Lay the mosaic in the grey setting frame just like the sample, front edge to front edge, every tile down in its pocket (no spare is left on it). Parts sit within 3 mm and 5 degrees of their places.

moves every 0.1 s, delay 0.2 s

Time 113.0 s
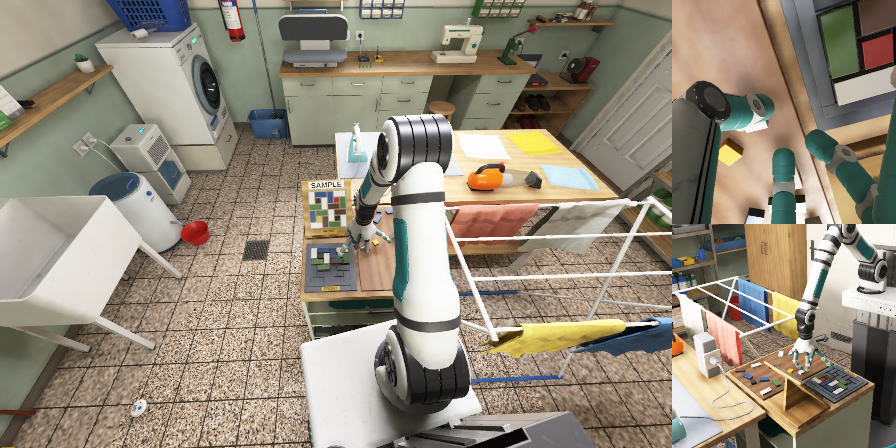C551 R529705391500600499463500593033t500475646i610464631m514520646r485520647l387464629e533557333

R558502530501486500500
R550505526500489499500
R540508521500492499500
R525512512501496499500
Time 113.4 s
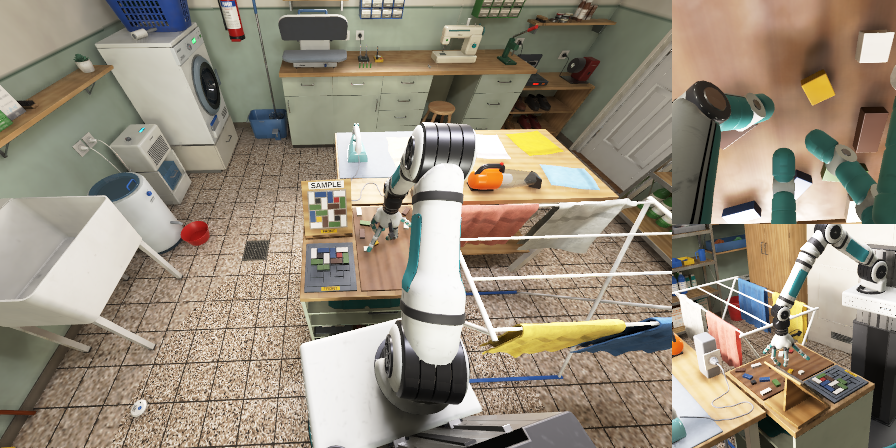C551 R555706404499600500443500582033t500475646i610464632m514520646r485520647l387464629e546563339

R511513505
R503508501
hold
hold
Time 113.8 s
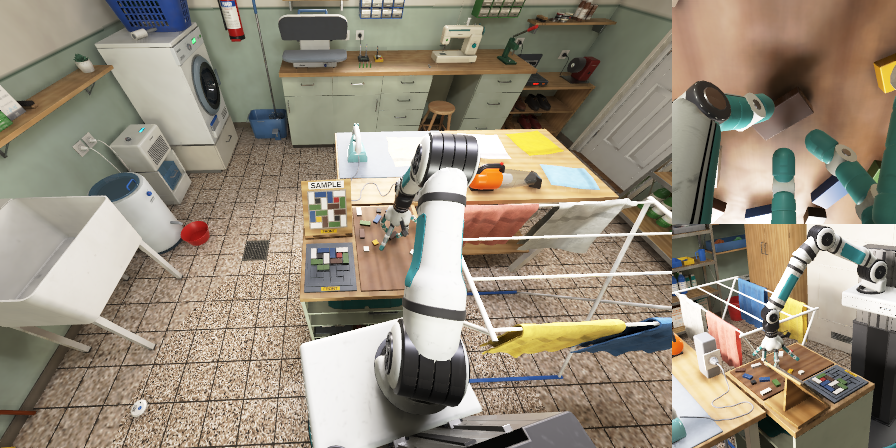C551 R564711409499600500438500579033t500475646i610464632m514520646r485520647l387464629e553571343

hold
R499504499t500501500i503499497r502498499
R500507499500501500500t500505500m497497500r504495499
R500505499t500508500m495494500r505493500
Rt500510500m494491500r506492500
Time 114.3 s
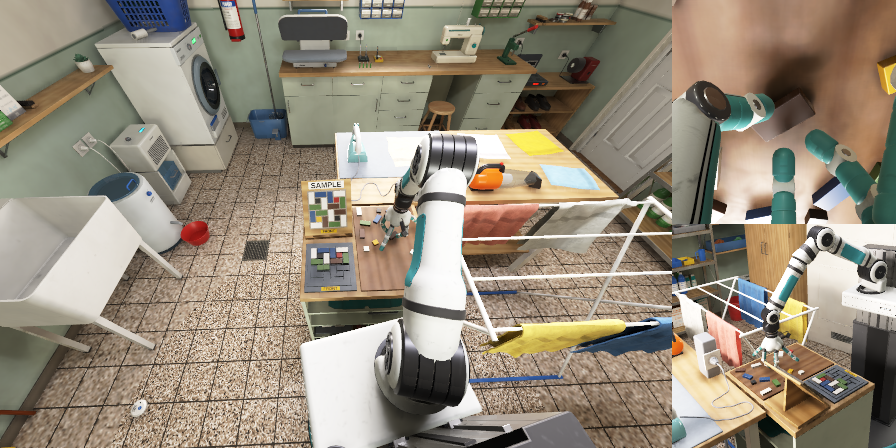C551 R564712409500600500438500579033t500475646i610464632m514520646r485520647l387464629e553572344

Rt500505500m498496500r503496500
Rt500499500m499498500r500500499
Rt500505497i502499498m498497498r503496497l501500501
Rt500506496i499500500m498496497r503495497l503501503
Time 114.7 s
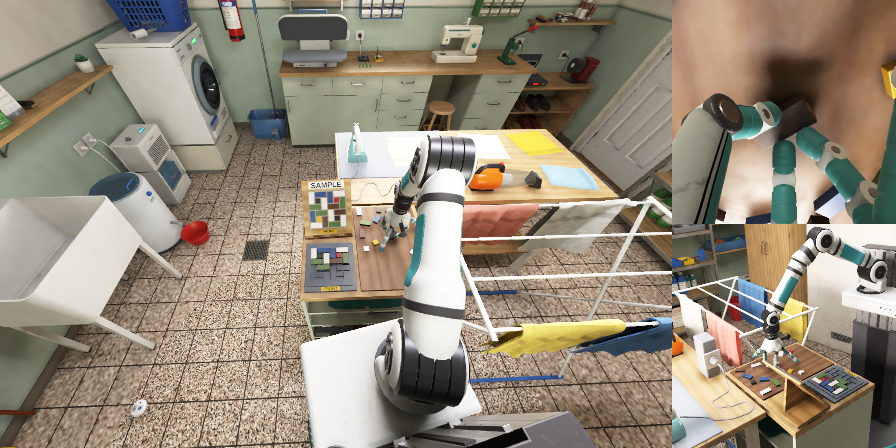C551 R564713409500600500439500579018t500483647i610464632m510514647r490514647l387464629e553572344

Rt500506497i499500501l504501504
Ri499500501m498497498l505502505
R500498499t500504498i499500501m498496498r502496498l506502505
R500495499t500505498i498501501m497496498r503495498l504501503
